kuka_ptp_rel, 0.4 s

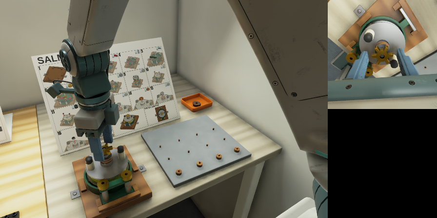R joints -39 29 -20 112 14 41 138, 485 180 901, -1 -1 -100, 80 -60 0, 53. Torso joints 498. Base. Camera 53 256 1268, 74 -41 -53, -49 -87 -1

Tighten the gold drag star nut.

PTP_REL {A1 9.49, A2 -0.82, A3 11.60, A4 -0.18, A5 -7.90, A6 -0.36, A7 -41.03}
